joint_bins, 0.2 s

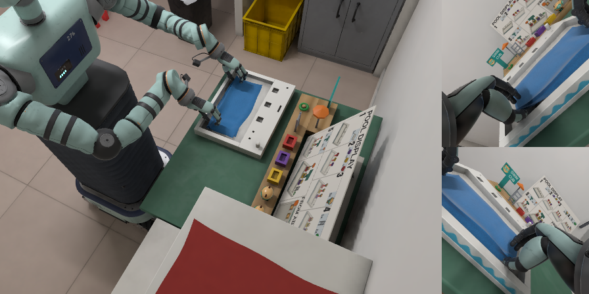R joints 69 5 -73 81 41 -105 122, 502 123 35, 23 0 -97, 97 1 23, 24, tips 12 21 104, 18 58 105, 4 58 105. L joints 10 40 -5 116 41 -72 46, 501 324 35, 24 0 -97, -97 -1 -24, 23, tips 13 -22 104, 18 -58 105, 3 -58 106. Torso joints 235. Base. Camera 907 -470 1056, -28 43 -86, 89 45 -6

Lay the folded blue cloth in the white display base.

131 129 140 133 142 118 121 79 128 128 128 128 128 128 128 128 128 138 134 131 132 150 102 138 78 128 128 128 128 128 128 128 128 128 128 128 128 128
